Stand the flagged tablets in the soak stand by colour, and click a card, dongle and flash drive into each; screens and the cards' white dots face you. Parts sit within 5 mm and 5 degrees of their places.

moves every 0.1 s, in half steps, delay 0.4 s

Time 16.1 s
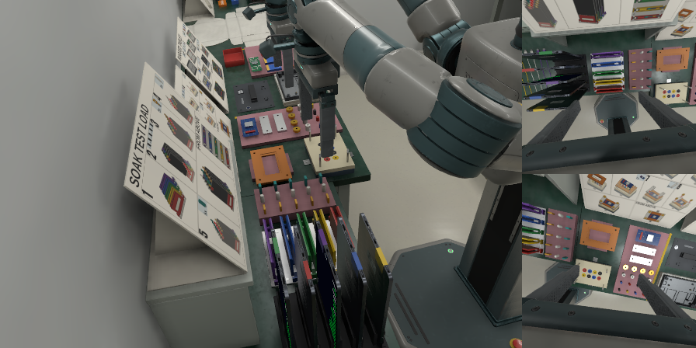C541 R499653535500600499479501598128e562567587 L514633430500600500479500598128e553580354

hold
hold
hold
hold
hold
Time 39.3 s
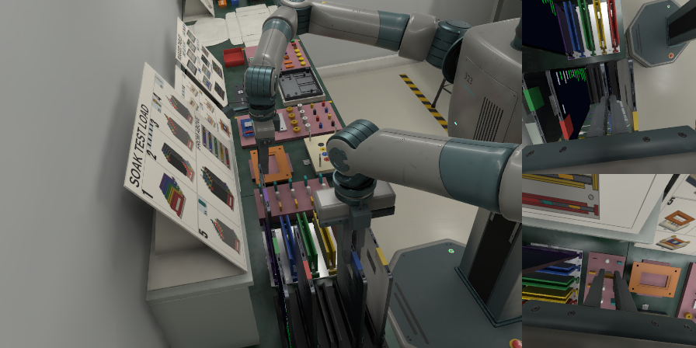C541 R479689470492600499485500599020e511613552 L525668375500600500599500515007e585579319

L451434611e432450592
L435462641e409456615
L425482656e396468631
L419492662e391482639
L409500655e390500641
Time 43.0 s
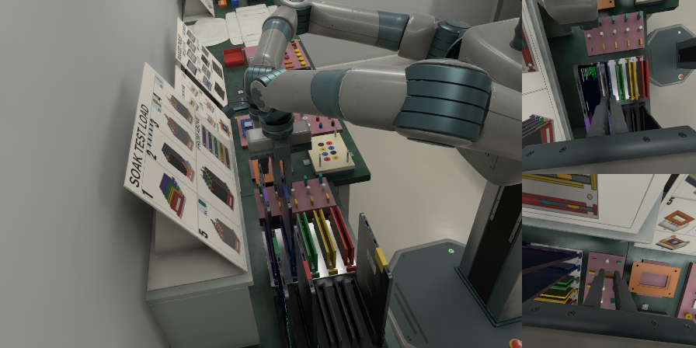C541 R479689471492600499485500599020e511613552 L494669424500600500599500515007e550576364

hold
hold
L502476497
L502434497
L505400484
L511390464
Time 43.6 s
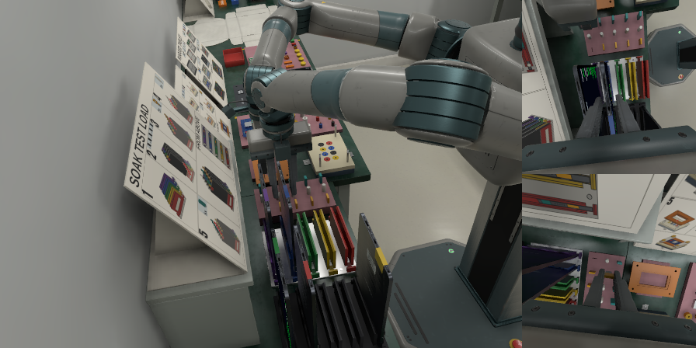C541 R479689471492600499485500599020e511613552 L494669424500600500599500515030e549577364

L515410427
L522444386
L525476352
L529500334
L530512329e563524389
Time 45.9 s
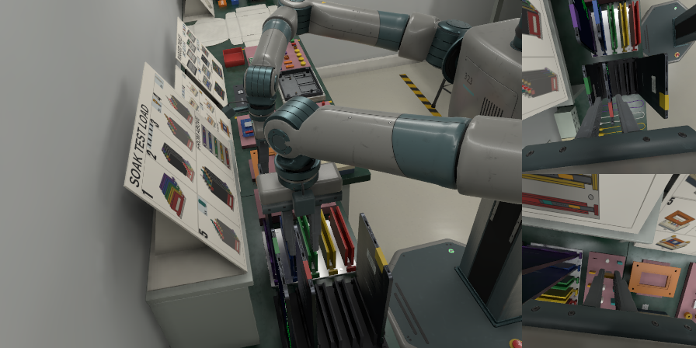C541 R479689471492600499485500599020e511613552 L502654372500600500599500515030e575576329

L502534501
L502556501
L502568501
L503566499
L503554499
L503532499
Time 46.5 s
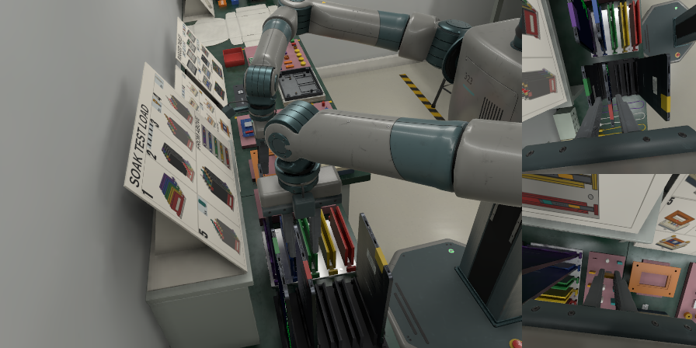C541 R479689471492600499485500599020e511613552 L502656372500600500599500515030e574577329

hold
hold
hold
L502498501500500500470
hold
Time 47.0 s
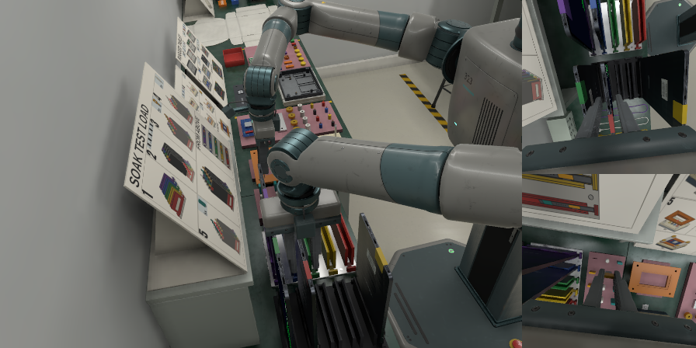C541 R479689471492600499485500599020e511613552 L502669372500600500599500515030e572582327

hold
hold
hold
hold
L503480502
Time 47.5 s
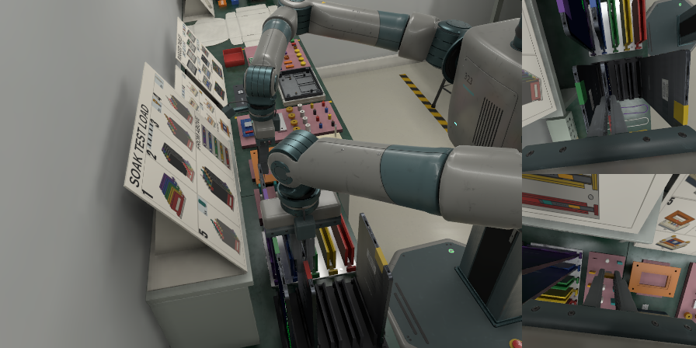C541 R479689471492600499485500599020e511613552 L502669372500600500599500515007e572583327

L502456501e504482509
L502414501e512464515
L505380503e518452521
L519374519
L534392540
L550424579
L562452612
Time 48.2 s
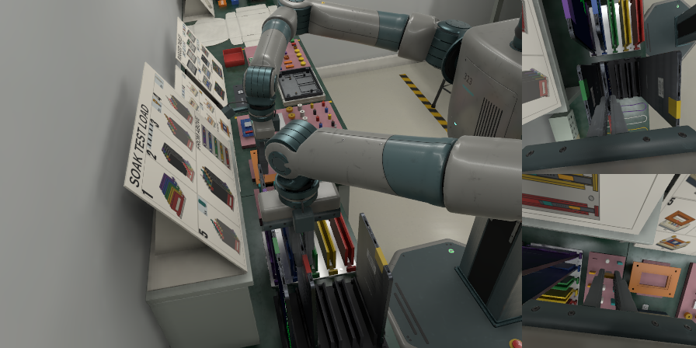C541 R479689470492600499485500599020e511613552 L502662372501600500599499515007e573580328

L563474639
L561484654
L557492661e466454585
L556498663e465456594
L560504656e465458596
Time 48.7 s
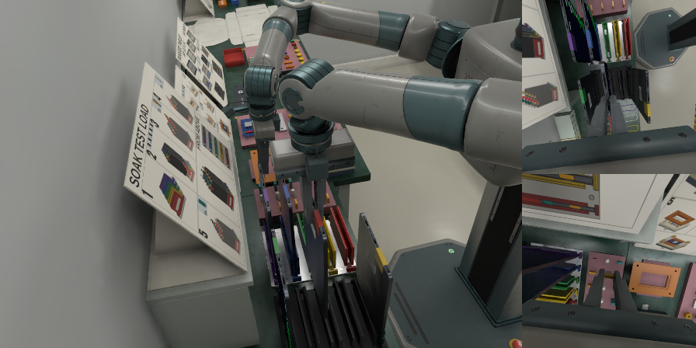C541 R479689470492600499485500599020e511613552 L509645384500600500599500515007e577570332

L564510647e469464594
L560512618
L550514586
L533508549
hold
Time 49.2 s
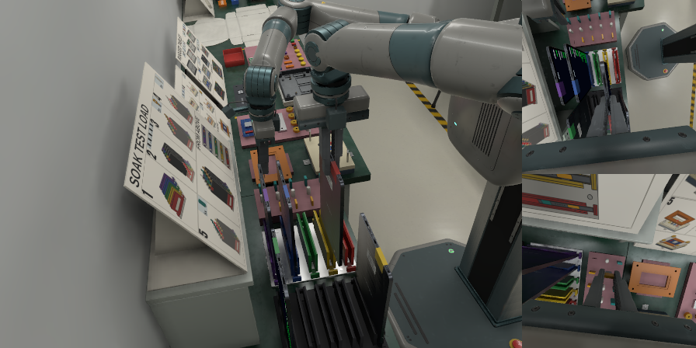C541 R479689471492600499485500599020e511613552 L521645416500600500599500515007e573560348

hold
hold
hold
hold
hold
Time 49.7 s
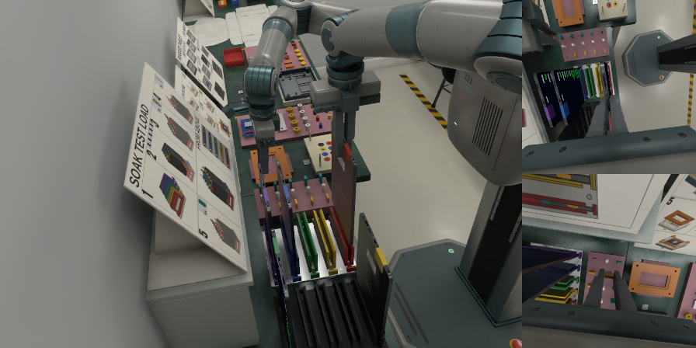C541 R479689471492600499485500599020e511613552 L528647430500600500599500515007e570556359

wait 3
L504514498
L504534498
L504560498
L503576499
L503584499
L503582499
L503566499
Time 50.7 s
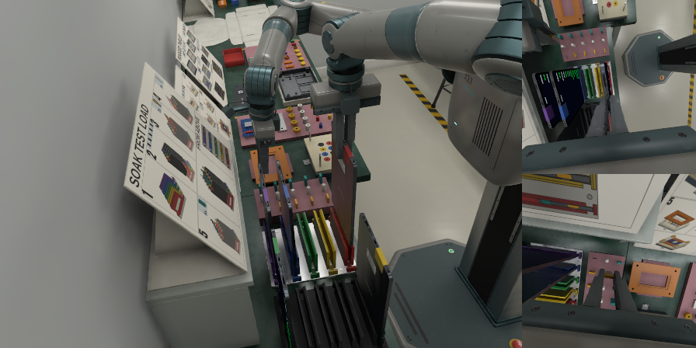C541 R479689471492600499485500599020e511613552 L528649430500600500599500515007e569557359

L504546500
L503524499
L506510499
hold
hold
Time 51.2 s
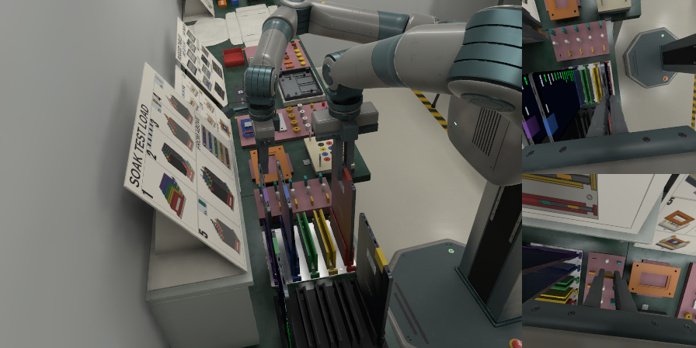C541 R479689471492600499485500599020e511613552 L528666430500600500599500515007e563562361

hold
hold
L501502498500500500523
hold
hold
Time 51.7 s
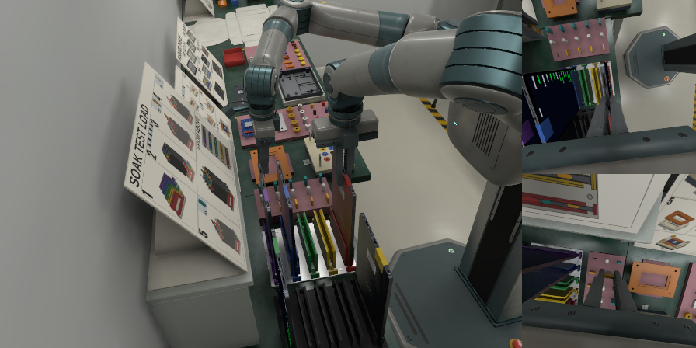C541 R479689471492600499485500599020e511613552 L528669430500600500599500515007e561563361

hold
L503474499
L504434498
L505402484
L509392463
L515410427
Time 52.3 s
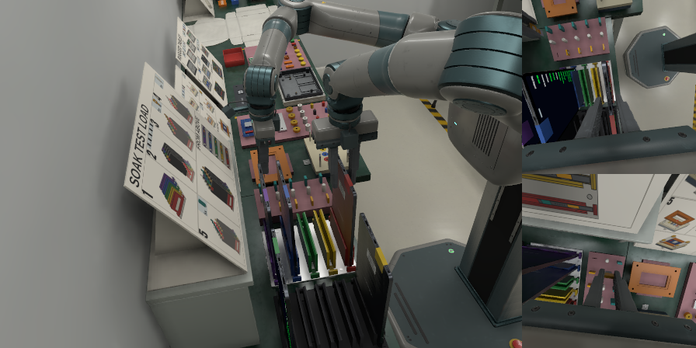C541 R479689471492600499485500599020e511613552 L528669429500600500599500515030e561563361

L522442386
L526476353
L528502336
L528514331
L528518331e587556377
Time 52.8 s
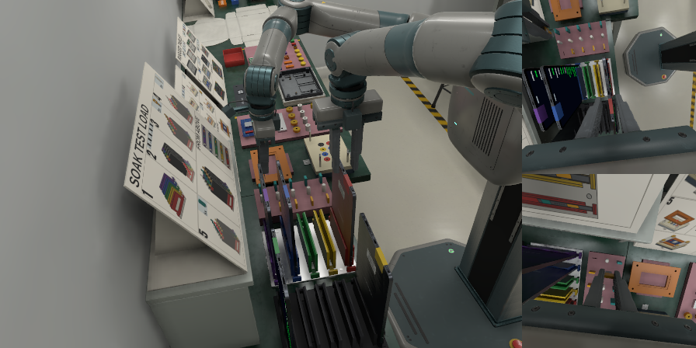C541 R480689471492600499485500599020e511613552 L529654425500600500599500515030e570558355

L527518349e581554395
L522514379e566546421
L516510418e543532451
hold
L505502482
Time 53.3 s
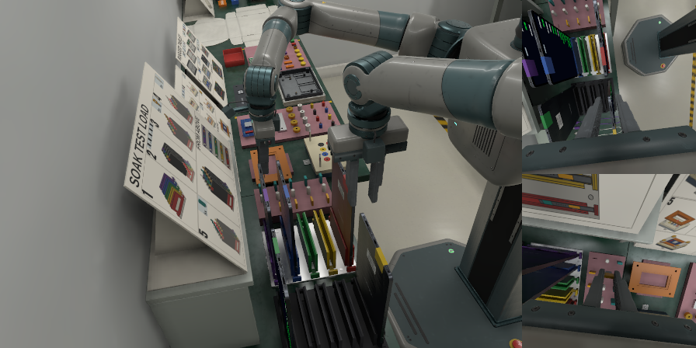C541 R479689470492600499485500599020e511613552 L533652394500600501599500515030e586566329

hold
hold
hold
L503514499
L502532501
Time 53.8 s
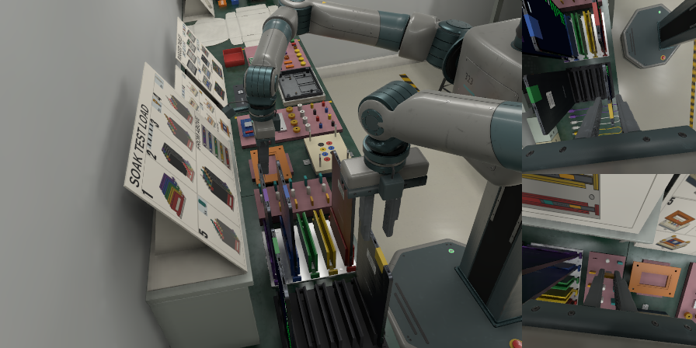C541 R479689470492600499485500599020e511613552 L536655377500600500599500515030e596572318

L502554501
L502568501
L503564499
L503552502
L503532502
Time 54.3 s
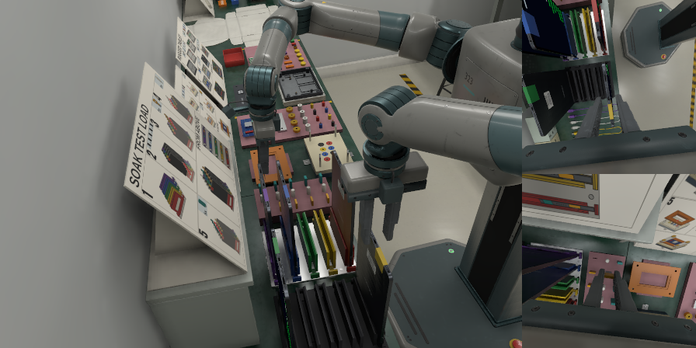C541 R480689471492600499485500599020e511613552 L536658377500600500599500515030e595572318

hold
hold
hold
hold
L502498501500500500470
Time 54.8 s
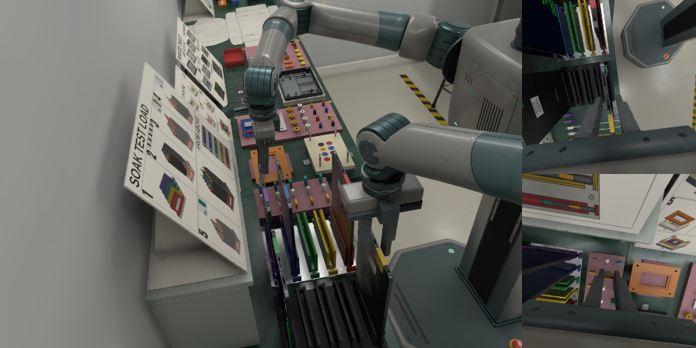C541 R479689470492600499485500599020e511613552 L536668377500600500599500515030e592577317

hold
hold
L502498501
hold
hold
hold
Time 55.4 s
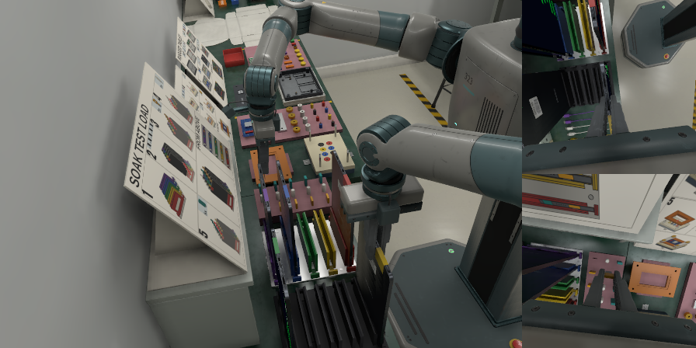C541 R479689471492600499485500599020e511613552 L536669377500600500599500515007e591577317

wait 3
L502476501
L502450501
L502406501e526464512
L500372504e529452518
L477374518e504448535
L448396541e468452555
L425432581e427456582
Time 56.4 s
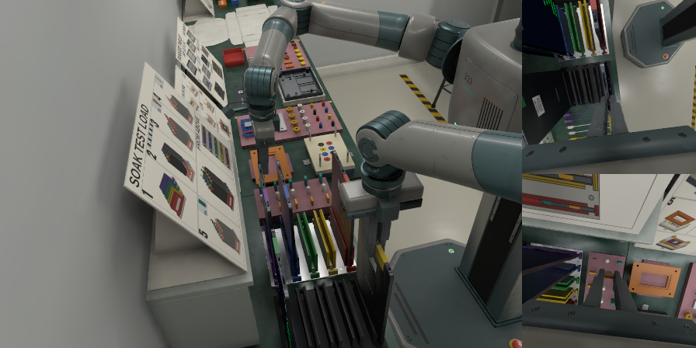C541 R479689470492600499485500599020e511613552 L536665377500600500599500515007e592577317

L416460618e403458605
L429480649e394460620
L448490668e397464629
L463500678e404470633
L474508673e411480633
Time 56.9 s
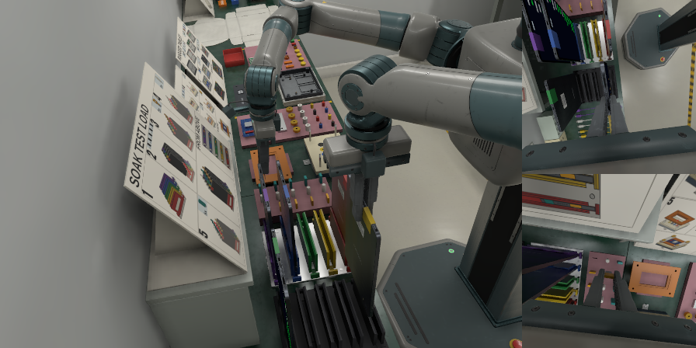C541 R480689470492600499485500599020e511613552 L528645384501600500599499515007e591567325

L481514646e427490615
L489516611e445498588
L494510565e466502554
L501504532e483502527
Le492504509
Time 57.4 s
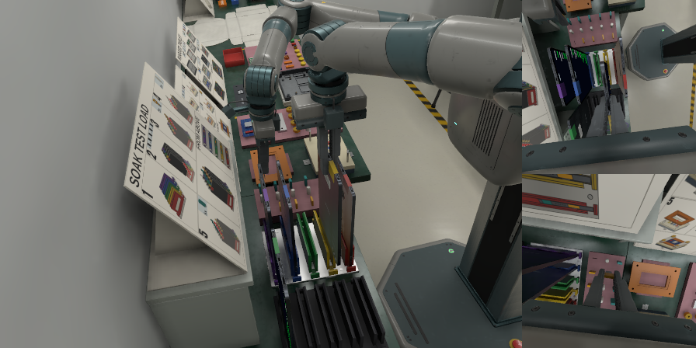C541 R479689471492600499485500599020e511613552 L518645417500600499599500515007e572560350

hold
L503496499
hold
hold
hold
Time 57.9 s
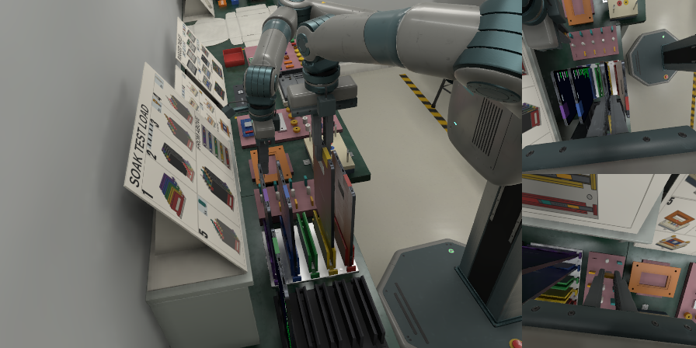C541 R479689471492600499485500599020e511613552 L517647428500600500599500515007e565559361

hold
L502496497
hold
hold
L504494498
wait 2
L503512499
L503534499
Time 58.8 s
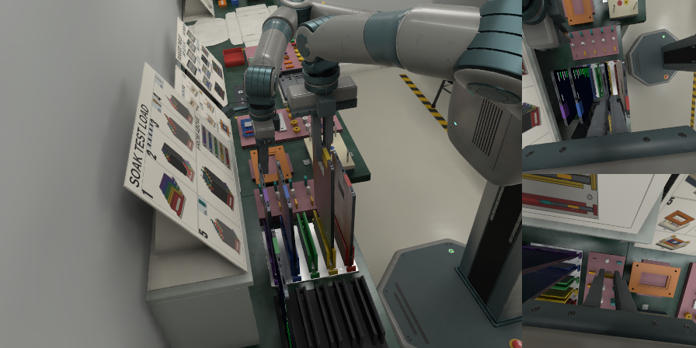C541 R479689471492600499485500599020e511613552 L517648428500600500599500515007e565559361

L503560499
L504576498
L506582499
L503582499
L503566499
L503548499
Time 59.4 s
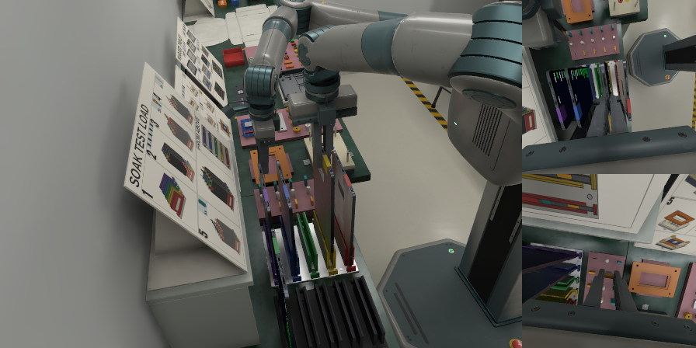C541 R479689471492600499485500599020e511613552 L517654428500600500599500515007e564561361

hold
L504510500
hold
hold
hold
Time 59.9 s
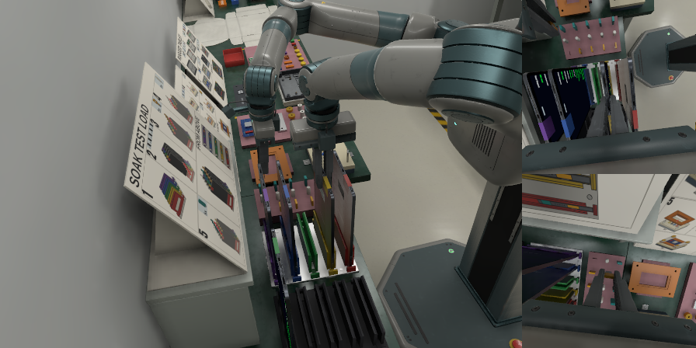C541 R479689471492600499485500599020e511613552 L517668428500600500599500515007e558566361

hold
L503502499500500500523
hold
hold
hold
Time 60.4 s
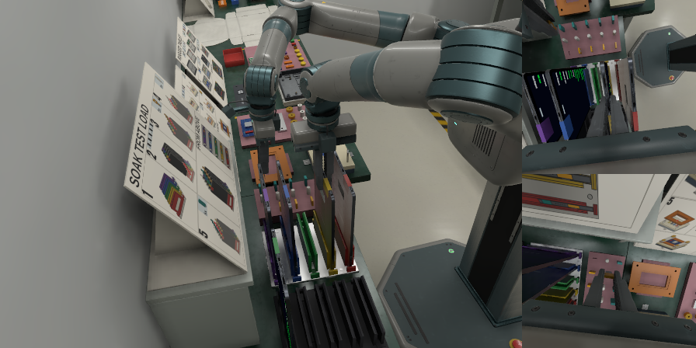C541 R479689471492600499485500599020e511613552 L517669428500600500599500515007e558567362

L504476498
L504436498
L501402487
L498388470
L486406439
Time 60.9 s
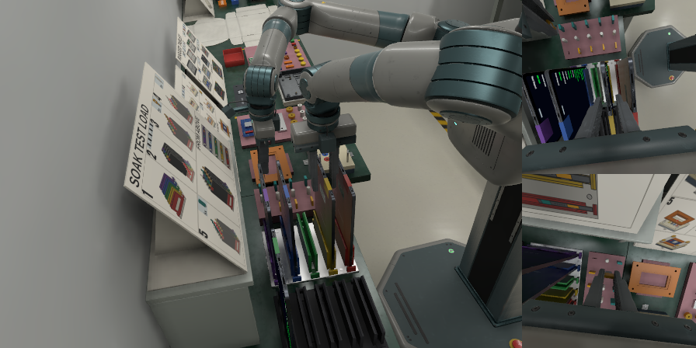C541 R479689471492600499485500599020e511613552 L517669428500600500599500515030e558567362

L468438404
L451472375
L437496356
L432512349
L430518345e504552434
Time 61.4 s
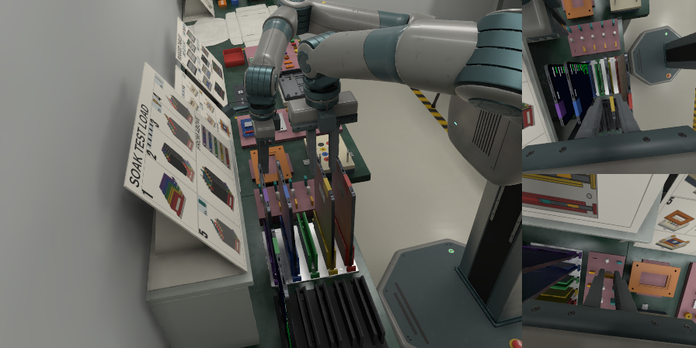C541 R480689471492600499485500599020e511613552 L516652422500600500599500515030e564562358

L429518346e500550443
L428516348e497550453
L434512364e494546465
L448510391e492538476
L466506427
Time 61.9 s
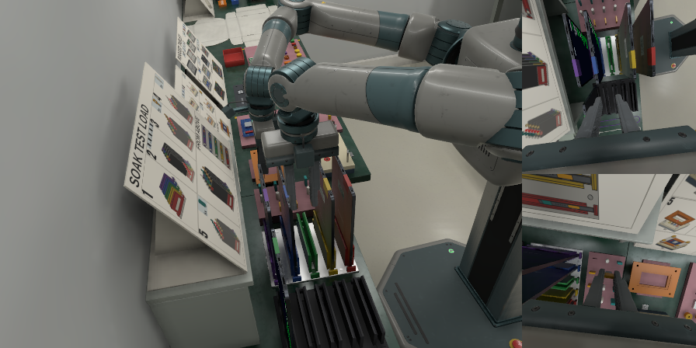C541 R479689471492600499485500599020e511613552 L504652397500600500599500515030e568569342

L482502460
hold
hold
hold
L502498501500500500500
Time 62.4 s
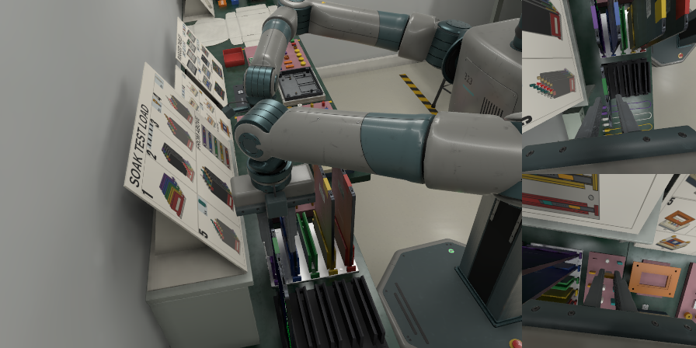C541 R479689470492600499485500599020e511613552 L491655371500600501599500515030e568577335

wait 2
L503514502
L503532502
L502556501
L502568501
L502564501
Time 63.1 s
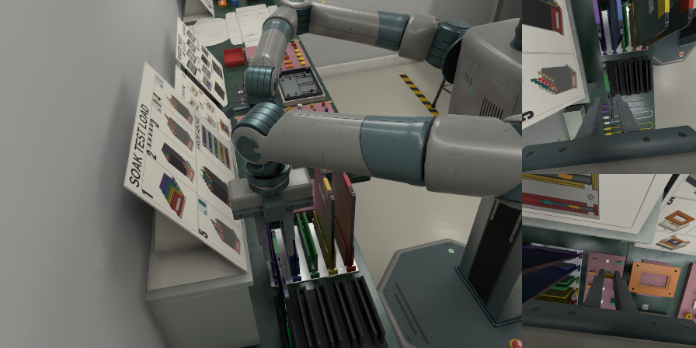C541 R479689471492600499485500599020e511613552 L491655370500600500599500515030e568578334

L502552501
L503532499
hold
hold
hold
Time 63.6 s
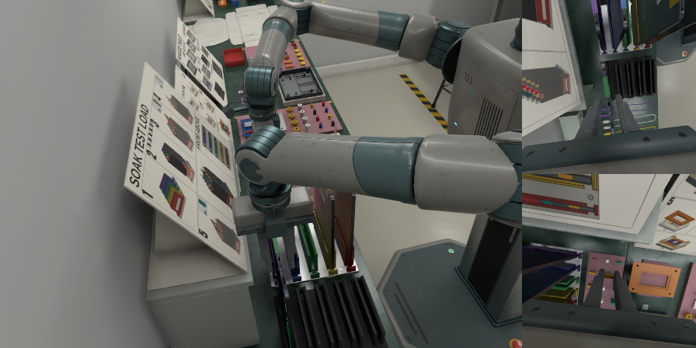C541 R479689471492600499485500599020e511613552 L491666370500600500599500515030e566582333

L503498502500500500470
hold
hold
L502498501
hold
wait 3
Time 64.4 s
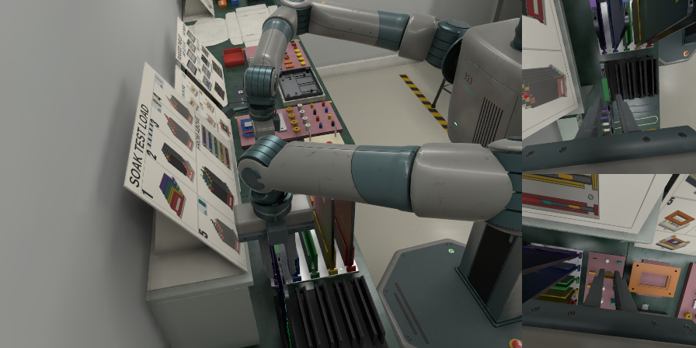C541 R479689471492600499485500599020e511613552 L491669370500600500599500515030e565584332

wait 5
L503498502
hold
hold
L503478502
L502454501
L501410503
L502378504500502500500
L512372507499518502500e516454520
L522392514499540502500e519464512
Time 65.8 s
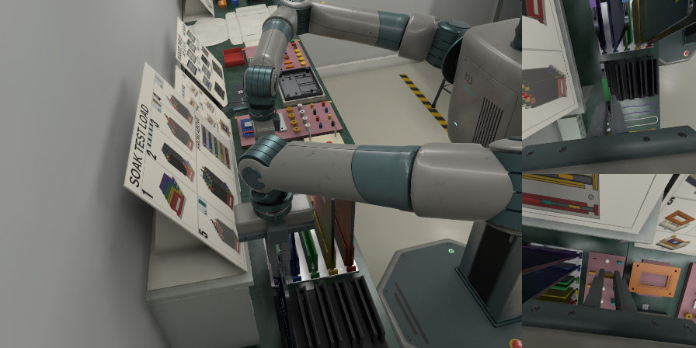C541 R479689470492600499485500599020e511613552 L491669370500600500599500515007e565584332

L538426522499572502500e521480497
L551456528502598501500e521496482
L562476532500616500500
L569486534501624498500
L572490536500630500500
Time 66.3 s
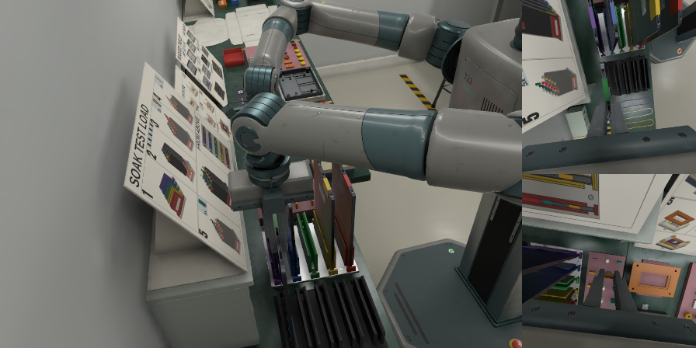C541 R479689471492600499485500599020e511613552 L492649371500600500600500507007e569576335

L575494535501630498500
L575496535503632499500e515524469
L574496533501632498500e513524472
L573496534501632498500e510522476
L569496537500632500500e506524480
